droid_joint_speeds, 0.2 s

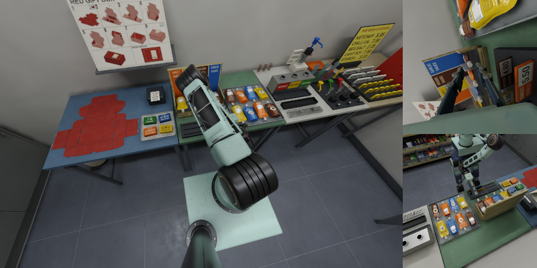R joints -15 82 -35 134 -3 -104 -55, 510 -125 93, 95 1 -31, -31 0 -95, 36. Torso joints 438. Base. Camera -15 121 757, 49 -10 -87, -20 -98 0

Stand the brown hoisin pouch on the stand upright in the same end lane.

[-0.03, -0.06, -0.02, -0.18, -0.01, 0.24, 0.02, 0.74, 0.000, 0.000, 0.000, 0.00]
